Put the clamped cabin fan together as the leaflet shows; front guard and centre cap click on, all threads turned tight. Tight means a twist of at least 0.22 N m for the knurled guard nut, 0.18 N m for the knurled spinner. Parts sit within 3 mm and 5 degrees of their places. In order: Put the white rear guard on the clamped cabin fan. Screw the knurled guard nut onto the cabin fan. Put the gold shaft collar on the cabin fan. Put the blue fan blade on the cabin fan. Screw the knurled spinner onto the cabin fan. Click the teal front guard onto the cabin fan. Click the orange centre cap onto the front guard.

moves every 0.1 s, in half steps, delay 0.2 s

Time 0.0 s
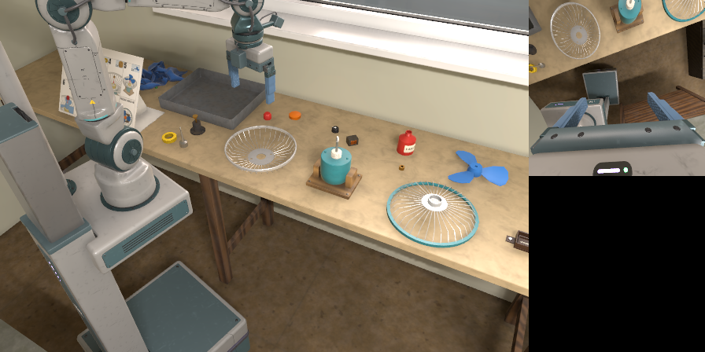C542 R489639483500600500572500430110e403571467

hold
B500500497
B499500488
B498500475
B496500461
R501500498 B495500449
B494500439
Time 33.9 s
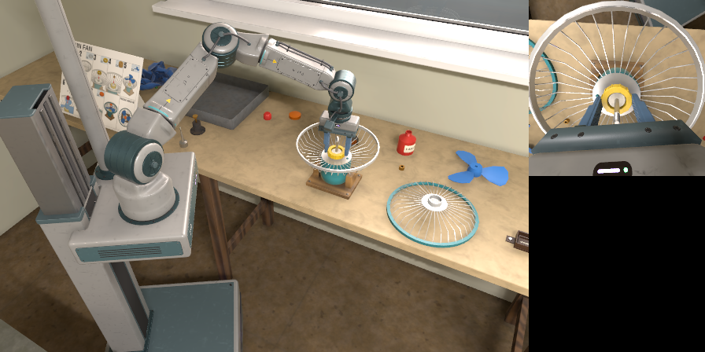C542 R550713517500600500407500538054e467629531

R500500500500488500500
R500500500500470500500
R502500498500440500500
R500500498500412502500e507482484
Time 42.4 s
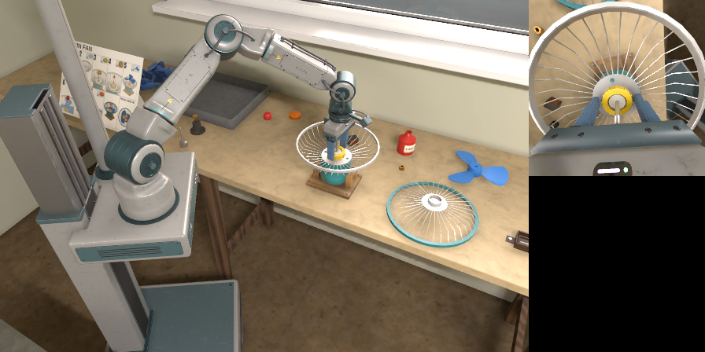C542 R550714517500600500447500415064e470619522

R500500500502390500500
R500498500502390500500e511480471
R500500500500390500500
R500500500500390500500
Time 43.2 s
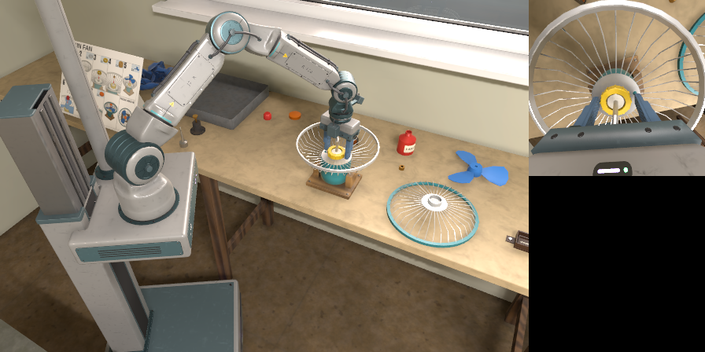C542 R550714516500600500588500452064e475610508

R500500500502390500500
R500500500502392502500e512492469
R500500500500392502500
R500500500500390500500
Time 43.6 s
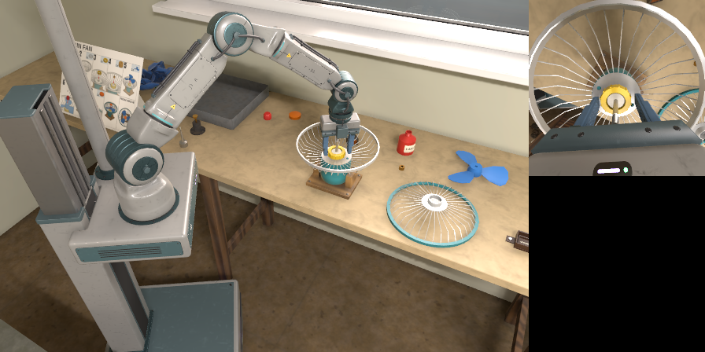C542 R550714517500600500596500527064e478608502

R500498498502390500500
R500498498502400500500
R500500500502438500500
R500500500500476500500
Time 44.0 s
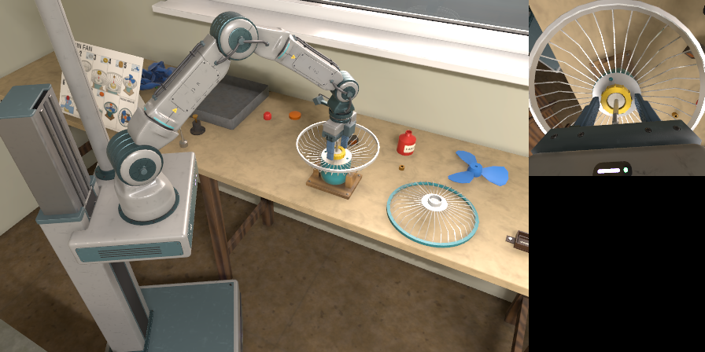C542 R550714517500600500559500581064e480607497

R500500500500496500500
R500500500
R500500500500500500460
R500500500500502500460
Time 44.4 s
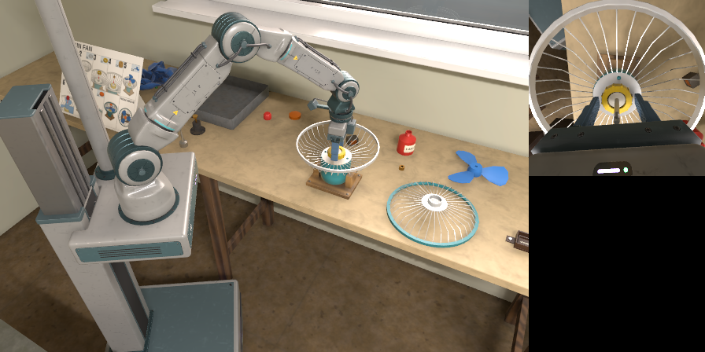C542 R550714517500600500534500594064e481607494

R500500500500502500460e497500507
R500500500500500500490e497500507
R500500500500500500490
R500500500500528500490
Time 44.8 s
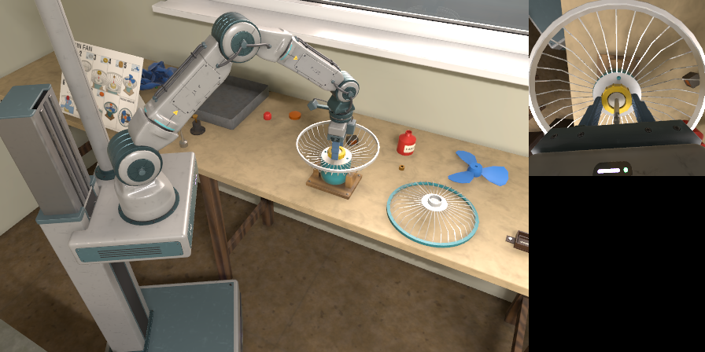C542 R550714517500600500535500594053e481607494

R500500500500570500500
R500500500500602500500
R500500500498612500500e485508538
R500500502498614500500
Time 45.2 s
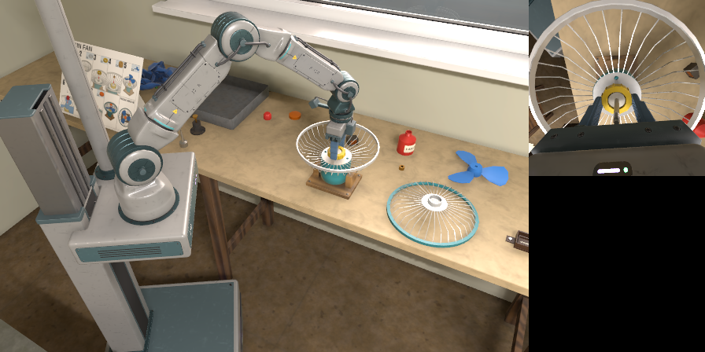C542 R550714516500600500553500585053e480607496

R500500502498614500500
R502500502498614500500e487514537
R502500502498612500500
R502500502498612500500
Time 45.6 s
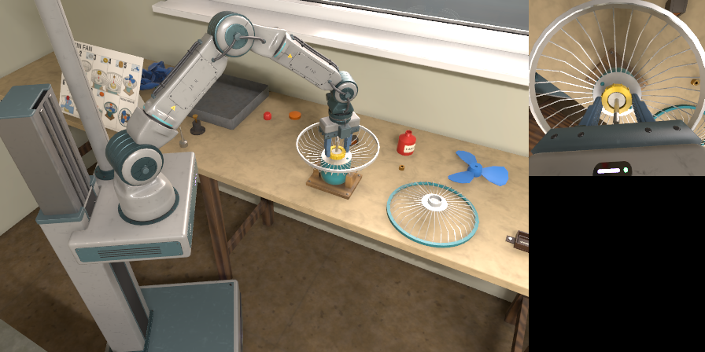C542 R550714516500600500598500522053e477608503

R505500503500614500500e489518537
R505500503500614500500
R507500503500614500500
R506500501500614500500
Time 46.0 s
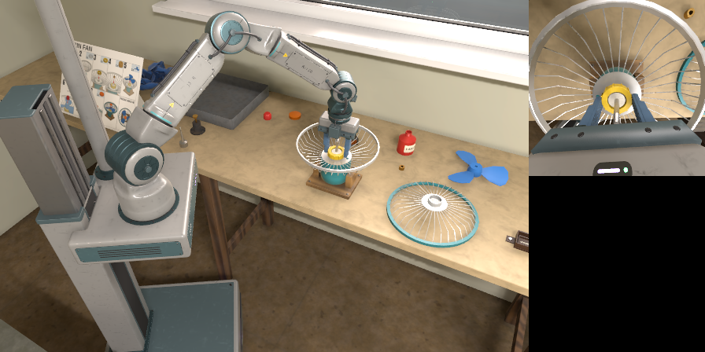C542 R549714516500600500584500446053e475611510

R506500501500614498500e488524535
R508500500500614498500
R508500500498614498500
R508500498498614498500
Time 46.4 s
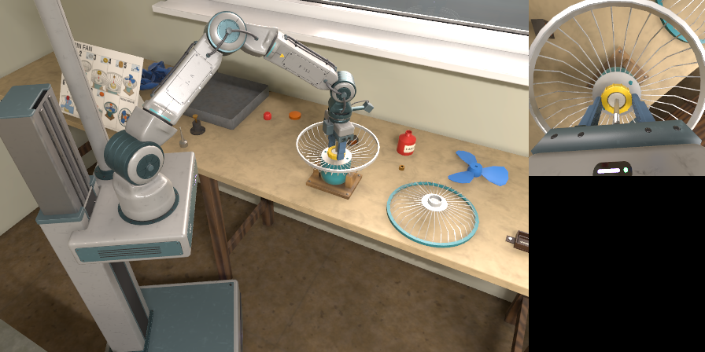C542 R549714517499600500511500401053e472616518

R508500498498614498500e488528533
R507498497496614499500e488530533
R507498497496614499500e490532531
R506498497496614499500e491530528
